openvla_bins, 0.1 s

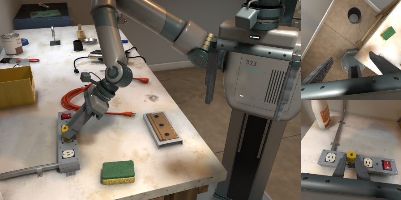R -274 105 876, -68 71 18, -30 -49 82, 28. L 192 10 550, 0 86 51, -88 -24 40, 128. Camera 1510, 1 -86 -51

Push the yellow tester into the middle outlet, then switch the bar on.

128 128 128 128 128 127 0 128 128 128 128 128 128 255
